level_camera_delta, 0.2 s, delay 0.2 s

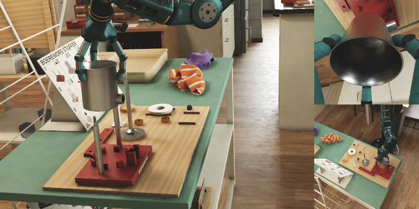R -185 334 1208, -13 99 -8, 34 -3 -94, 93, tips 0 -55 152, 47 27 152, -47 27 152. Base. Camera 629, -3 34 94, 100 8 0

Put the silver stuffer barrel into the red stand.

R507596494501496498485t500532493i461471486m539471486 B500500500
